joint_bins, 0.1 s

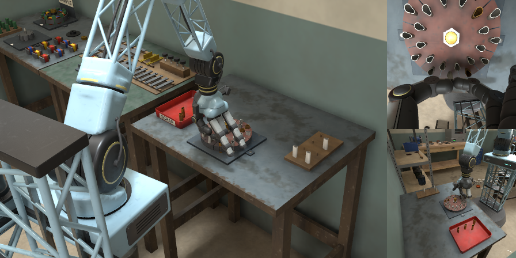R joints -13 40 -5 116 9 24 102, 638 87 882, 1 1 -100, -20 -98 -1, 0, tips 0 -9 149, 30 117 164, 0 13 160, -30 118 162. Torso joints 559. Camera -485 -715 1814, 66 51 -54, 58 -81 -7

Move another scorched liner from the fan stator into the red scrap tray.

128 129 128 128 128 127 128 0 128 128 128 128 127 129 128 128 128 128 126 130 128
